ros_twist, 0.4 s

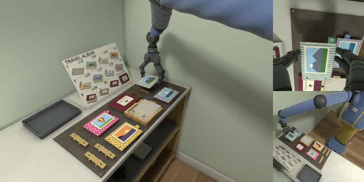R 935 -521 84, -1 -1 -100, -97 -26 1, 106, tips 0 -67 177, 15 62 178, -15 62 178. Base. Camera 203 225 633, 65 -55 -53, -65 -76 0

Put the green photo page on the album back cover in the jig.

twist: {linear: {x: -0.145, y: 0.168, z: 0.010}, angular: {x: 0.01, y: 0.00, z: -0.02}}
gripper: {position: 0.091}
thumb: {thumb_x: 0.000, thumb_y: 0.000, thumb_z: 0.000}
index: {index_x: 0.000, index_y: 0.000, index_z: 0.000}
middle: {middle_x: 0.000, middle_y: 0.000, middle_z: 0.000}
cmd_vel: {linear: {x: 0.000, y: 0.000}, angular: {z: 0.000}}
